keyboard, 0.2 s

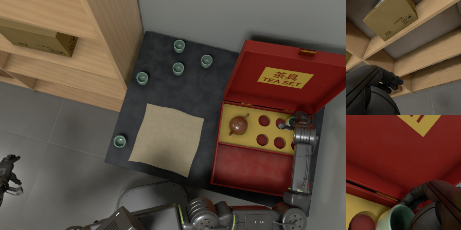R 513 1200 254, 0 100 0, 55 0 84, 44, tips 13 9 104, 20 65 105, 5 66 105, -9 35 47, -18 35 43. L -586 1134 51, 0 100 0, 21 0 -98, 81, tips 13 10 103, 18 -89 104, 3 -90 105, -11 -90 102, -24 -88 86. Base. Camera 1293, 0 97 23, 100 0 0

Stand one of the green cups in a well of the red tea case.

R> d20 f8 s2 e3 x15
